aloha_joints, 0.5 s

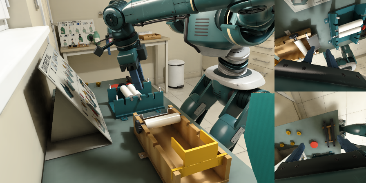R joints 102 64 -92 120 -81 95 -34, 382 -262 176, -1 1 -100, -100 0 1, 110. L joints 111 43 -112 95 -60 87 18, 434 196 166, -26 -11 -96, -45 -86 23, 38. Torso joints 302. Base. Camera 614 769 384, -26 -88 -38, -95 31 -6
[1.936, 0.754, -1.957, 1.662, -1.042, 1.519, 0.308, 0.34, 1.775, 1.126, -1.608, 2.094, -1.409, 1.650, -0.599, 1.00, 0.302, 0.000, 0.000, 0.000]

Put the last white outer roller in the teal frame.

[2.058, 1.066, -2.164, 2.016, -1.431, 1.334, 0.869, 0.34, 1.777, 1.125, -1.607, 2.092, -1.407, 1.652, -0.600, 1.00, 0.300, 0.000, 0.000, 0.000]
